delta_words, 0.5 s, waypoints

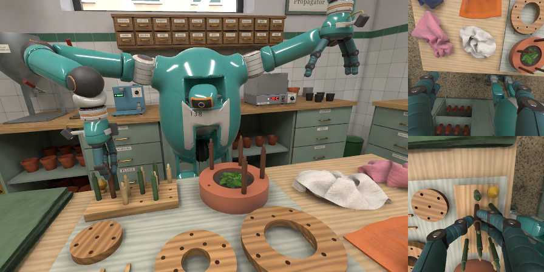R -271 239 470, 1 100 3, -19 -3 98, 4, tips 0 -12 145, 12 9 147, -12 10 147. L 380 3 611, 0 100 0, -98 0 -19, 126, tips 0 75 145, 12 -74 147, -12 -74 147. Base. Camera 1160, -1 30 95, 100 4 0

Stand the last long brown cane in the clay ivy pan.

R up 23 close 4t500504499i500497500m500497499 L up 1 tipaway 0 B500500500
